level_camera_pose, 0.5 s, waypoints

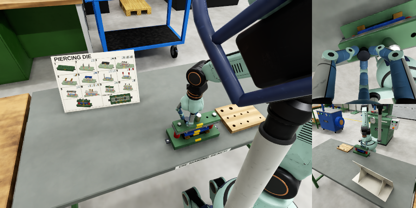R 161 612 491, -1 100 1, 88 1 -48, 23, tips 0 -20 147, 17 9 146, -17 9 146. Base. Camera 759, 2 73 69, 100 -3 0
R540653373499600501588501452023t500500500i500500500m500500500 B500500500

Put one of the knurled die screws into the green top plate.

R540650373500600501597500522029t500497500i503501500m498502500
